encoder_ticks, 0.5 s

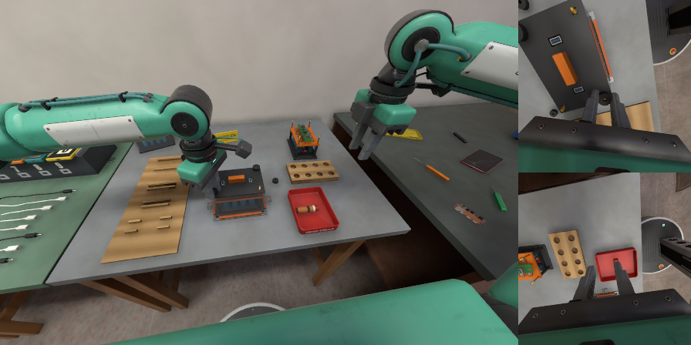R joints 129 64 -103 122 -63 100 -31, 429 -298 205, 0 0 -100, -100 0 0, 31. L joints 102 30 -85 122 104 -93 -26, 427 63 115, 0 0 -100, -88 47 0, 20. Torso joints 523. Base. Head -8 45. Camera 135 -13 457, 70 -10 -71, -14 -99 0
3516,2771,880,3441,1326,3185,1695,31,3205,2391,1076,3432,3228,986,1756,20,523,0,0,2048,1954,2556

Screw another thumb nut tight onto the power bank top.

3516,2771,880,3441,1326,3185,1695,31,3150,2386,1134,3432,3203,938,985,0,523,0,0,2048,1956,2556
